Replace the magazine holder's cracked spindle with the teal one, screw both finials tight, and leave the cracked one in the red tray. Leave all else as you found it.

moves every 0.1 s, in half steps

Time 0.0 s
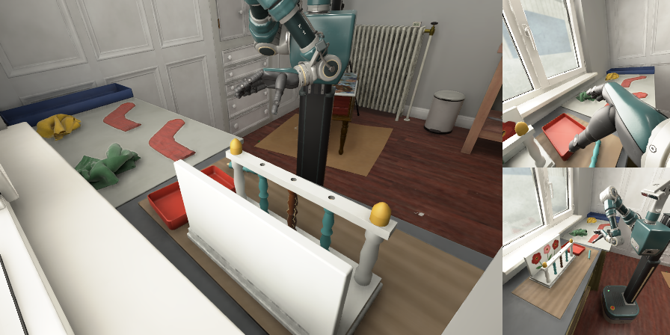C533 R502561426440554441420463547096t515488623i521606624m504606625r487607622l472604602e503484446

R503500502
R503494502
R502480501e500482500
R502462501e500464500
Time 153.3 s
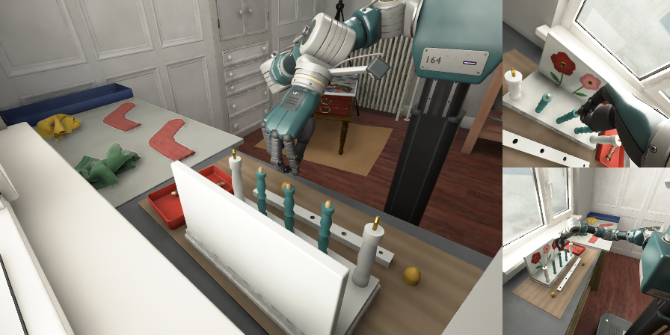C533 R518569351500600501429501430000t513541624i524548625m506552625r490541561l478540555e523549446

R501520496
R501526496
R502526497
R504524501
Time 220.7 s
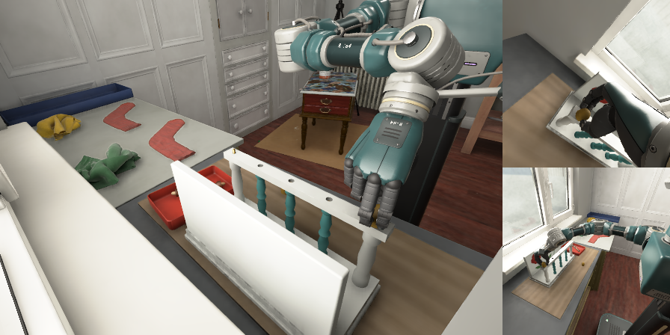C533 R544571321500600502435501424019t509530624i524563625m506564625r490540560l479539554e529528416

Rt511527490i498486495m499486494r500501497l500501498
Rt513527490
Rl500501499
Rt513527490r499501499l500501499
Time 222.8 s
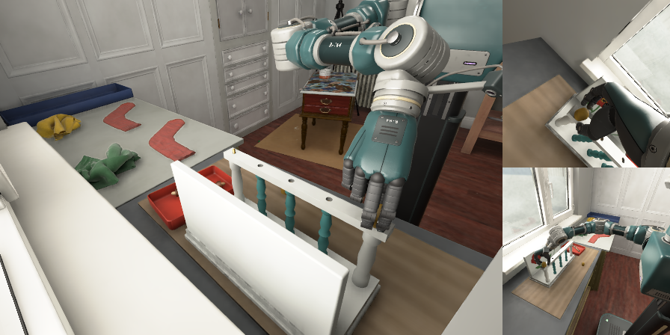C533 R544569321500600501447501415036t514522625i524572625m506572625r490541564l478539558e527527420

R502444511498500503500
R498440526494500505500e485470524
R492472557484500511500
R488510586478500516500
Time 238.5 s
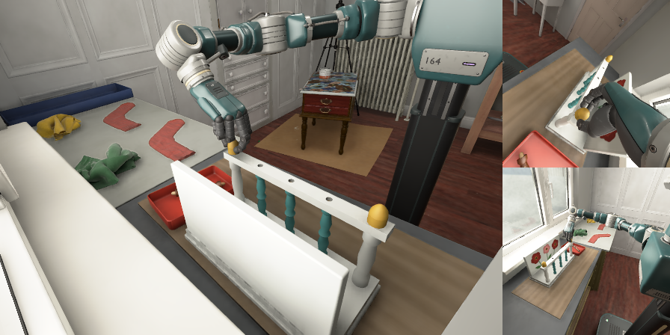C533 R488570379500600500578500437022t515529624i524566625m506565624r490540565l479539559e516526456

R504498505500500503500t501518493i499493497m500494497
R503496502500518503500t502515495i499492498m500493498r500500497l501501497
R504496501502558501500t502515496i499490498m500491498r500500497
R503496502500594500500l501501498e502498594
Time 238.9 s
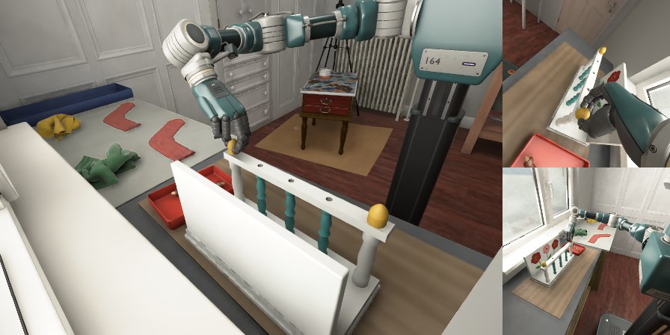C533 R488570379500600501559501419020t515530624i524565625m506565625r490540561l479540555e516526462

R503496502499606502500t502516495r500500497l500500498
R503498502499604502500
R504498501499598502500m500492496r500501497l500500498
R502498501499592502500
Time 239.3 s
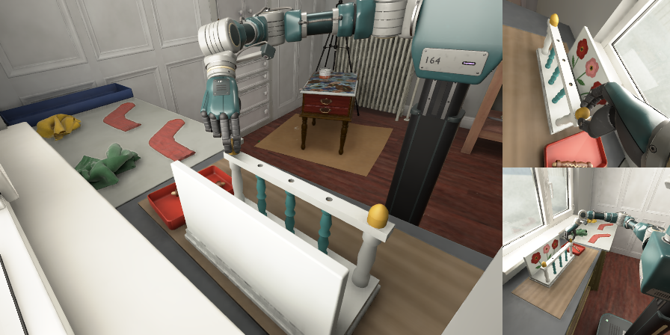C533 R488570379500600501492501400020t515531624i524566625m506565625r490540558l478541553e517524479

R502498501499590502500e505480526
R502498501499590502500r500501498l500501499
R503498500499590502500
R503498500500596500500
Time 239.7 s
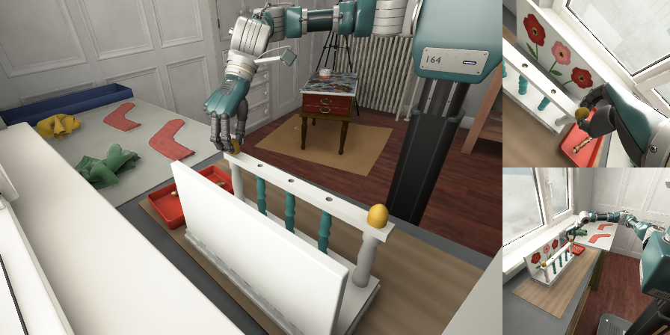C533 R489570379500600501435501424020t516531624i524566625m506565624r490542556l478541551e518521481

R501498498500604500500r500502499
R501498498499610502500
R501498498499614502500
R500498500499590502500t501509498i499496499m500497499r499500500
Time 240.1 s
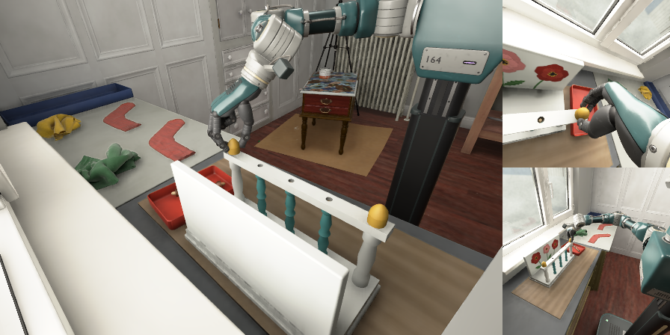C533 R489570379500600501400500491020t515529624i524565625m506564624r490543556l478542551e516522468

R500498500502546501500t500501500i500501500m500501500r500499500
Rt501500500i500502500
Rt501500500i500503500m500502500
Rt501500499i500503500m500503500
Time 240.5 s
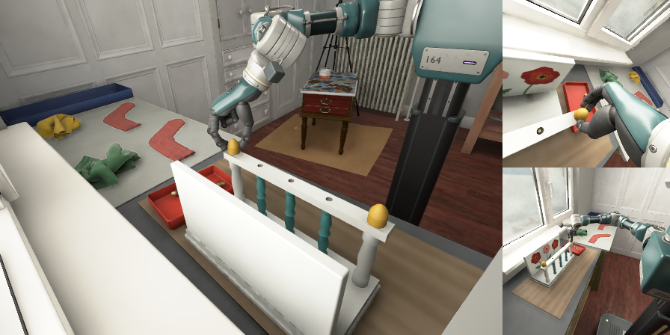C533 R488570379499600501400499502025t516526624i524567625m506565624r490542556l478542551e516522463

Rm500502500
Rt500501499
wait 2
R504498498t500502500
hold
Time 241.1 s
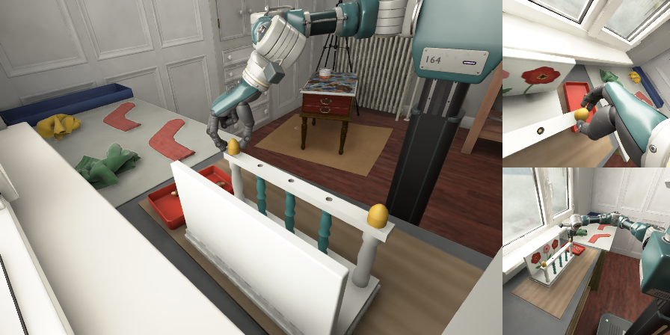C533 R488570379499600501400499502027t515526624i524569625m506567624r490542556l478542551e515522462

Rt500502500
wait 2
R503498500500456500500t501502500
R503498500500410500500e505496576
R502498504500388500500
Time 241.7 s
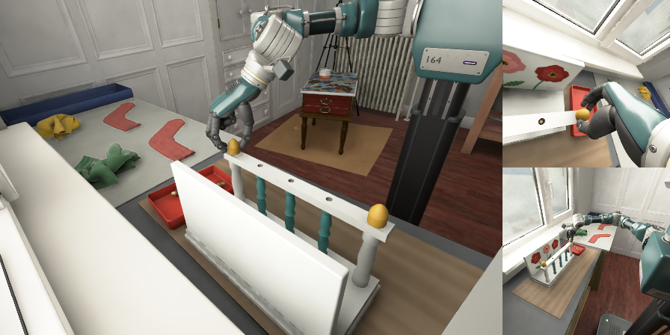C533 R489570378500600502404500472026t516526624i524569625m506567624r490542556l478542551e516522469

R502498504498388499500t500502499
R502500501498396499500t499502499e509490554
R501498498497406500500t499500500
R501496498497410500500
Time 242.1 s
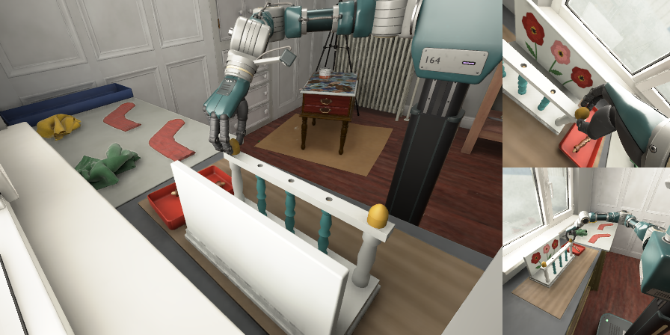C533 R488570379500600502440501420025t517528623i524569625m506567624r490542556l478542551e518521481

R503498500498412499500t499499500
R503498500498412499500t499499500r500499502l500499501
R503498500500410500500t500498500m500501501r500498503l500499503
R503498500499404502500r500499505
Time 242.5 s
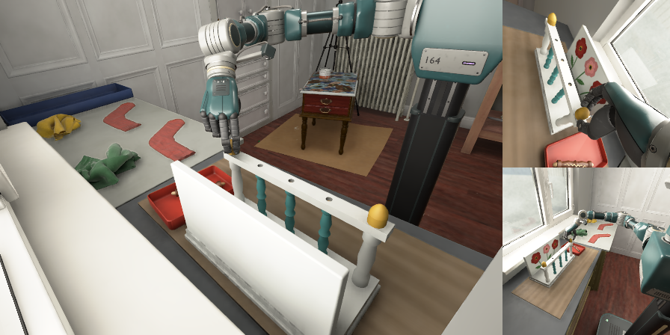C533 R488570379500600501498501400026t516527624i524569625m506567624r490541557l478541552e517523478

R504498498500396500500t500502501i500497500m500499501r500499508l501498507
R503498500500390500500t499508501i500491500m500492501r500500507
R504498498498398499500t500501500i500499500m500499500l501499504
R504498501498438499500t500505498i499498499m500498499r500501500l500501500
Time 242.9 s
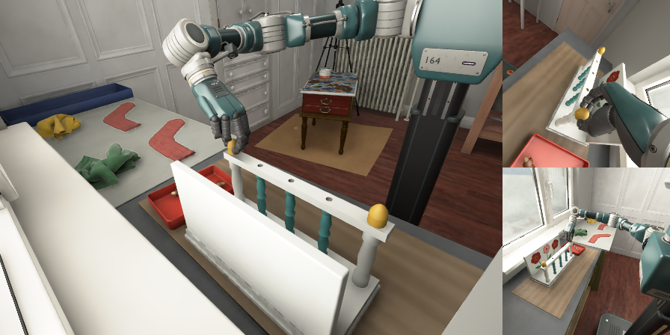C533 R488570379500600500572500430022t515528625i524565626m507565626r490540566l479539559e516526459

R503498502500480500500t501514495i498495498m499496497r500500497l501500497
Rt501518495i499493498m499494497l501500497
R503498502500518503500t501515495r500500497l501500497
R504498501502558501500t502516495i499489497m500491497r500500497l500500497e497496560
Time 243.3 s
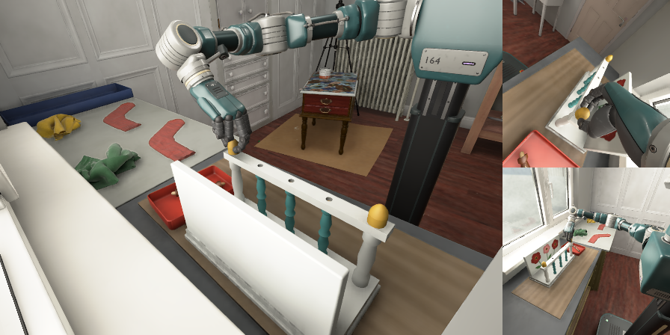C533 R488570379500600500577500436020t515530624i524566625m506565624r490540563l479539557e516526457

R504498501502594501500
R503498502499606502500r500500497l500500498
R503498502499604502500t502517495l500501498
R504498501499596502500r499501497
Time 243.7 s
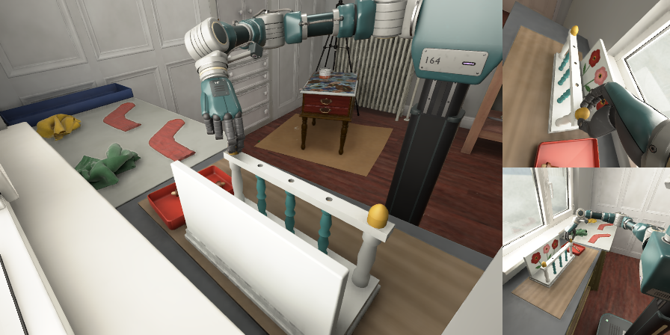C533 R488570379500600501525501403020t515530624i524565625m506564625r491540559l479539554e517524476

R503498500499590502500
R503498500499588502500l500501499
R503498500500590500500r500501499l500501499
R503498500500590500500
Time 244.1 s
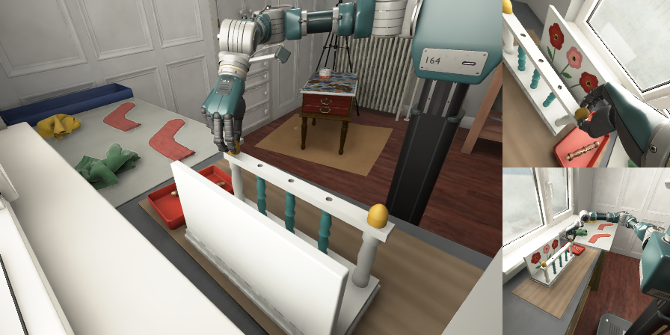C533 R488570379500600501455501411020t515530624i524565625m506564625r490541557l478541552e518522482

R503498500499596502500
R503498500499604502500r500501499l500501499
R501498498499610502500
R501498498500614500500e490502410
